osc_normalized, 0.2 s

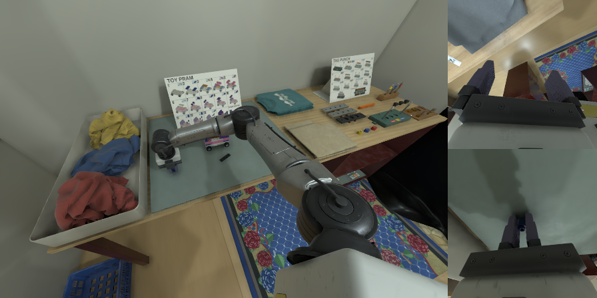R 557 -368 28, 0 0 -100, -75 -66 0, 15. L 366 446 307, 0 0 -100, 0 -100 0, 94. Head -69 47. Camera 189 -74 598, 25 -63 -73, -93 -36 0

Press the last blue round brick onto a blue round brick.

[0.000, 0.000, 0.000, 0.000, 0.000, 0.000, 0.82, 0.000, 0.000, 0.000, 0.000, 0.000, 0.000, -1.00, 0.000, 0.000]
